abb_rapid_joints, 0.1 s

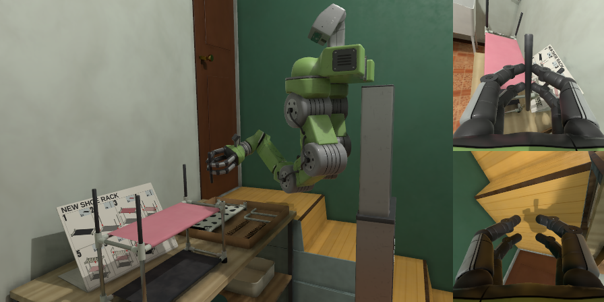R joints 62 -20 55 78 149 99 15, 313 -629 944, 24 -44 -86, 33 87 -36, 24, tips 18 -20 146, 18 20 146, -18 20 146, -18 -21 147. L joints -43 -30 77 69 -25 -141 -124, 458 166 1143, 47 83 -31, 86 -35 37, 7, tips 19 11 146, 18 -12 146, -18 -11 146, -18 11 146. Torso joints 766. Base. Camera -182 1253 1373, 46 -88 -14, -89 -46 -3
T_ROB_R: MoveAbsJ [61.5,-20.4,55.2,78.0,149.2,99.3,14.6], vmax, fine, tool0;
T_ROB_R: g_MoveTo 23.6;
T_ROB_R: Set_thumb [18.5,-19.7,146.5];
T_ROB_R: Set_index [18.4,19.9,146.4];
T_ROB_R: Set_middle [-18.4,20.1,146.2];
T_ROB_R: Set_ring [-18.4,-20.6,146.9];
T_ROB_L: MoveAbsJ [-42.6,-30.1,77.0,69.4,-24.5,-140.9,-124.5], vmax, fine, tool0;
T_ROB_L: g_MoveTo 6.8;
T_ROB_L: Set_thumb [18.6,10.8,146.1];
T_ROB_L: Set_index [18.4,-12.0,146.2];
T_ROB_L: Set_middle [-18.4,-11.5,146.2];
T_ROB_L: Set_ring [-18.4,11.2,146.4];
Set_torso [765.7];
Set_base [0.0,0.0,0.0];

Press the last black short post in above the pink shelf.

T_ROB_R: g_MoveTo 23.7;
T_ROB_R: Set_thumb [18.5,-20.0,146.2];
T_ROB_R: Set_index [18.4,19.8,146.4];
T_ROB_R: Set_middle [-18.4,20.3,146.3];
T_ROB_R: Set_ring [-18.4,-20.5,146.9];
T_ROB_L: MoveAbsJ [-43.9,-32.3,79.0,69.5,-30.0,-143.9,-131.5], vmax, fine, tool0;
T_ROB_L: g_MoveTo 0.0;
T_ROB_L: Set_thumb [18.6,2.2,142.2];
T_ROB_L: Set_index [18.4,0.7,141.0];
T_ROB_L: Set_middle [-18.4,1.5,140.6];
T_ROB_L: Set_ring [-18.4,-1.0,140.7];
